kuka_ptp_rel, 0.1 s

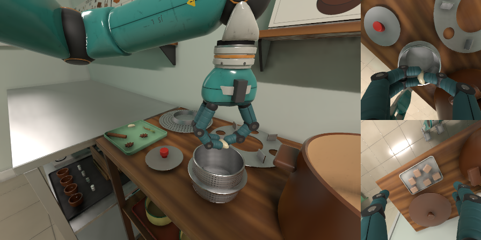R joints 86 100 -78 117 103 -81 -29, 369 -393 200, 0 0 -100, 43 90 0, 126, tips 0 -75 146, 12 74 147, -12 74 147. L joints 64 51 -52 113 -104 99 27, 408 159 104, 0 0 -100, 74 -68 0, 5, tips 0 13 129, 12 -8 130, -12 -10 131. Torso joints 482. Base. Head 42 25. Camera 177 61 269, 67 60 -42, 67 -74 0

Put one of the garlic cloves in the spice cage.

R: PTP_REL {A1 -0.02, A2 0.03, A3 -0.01, A4 -0.02, A5 0.01, A6 0.03, A7 -0.06}
L: PTP_REL {A1 -0.84, A2 -0.22, A3 -0.73, A4 -0.41, A5 -1.15, A6 -0.98, A7 -0.39}
L: GRIP(0.0)
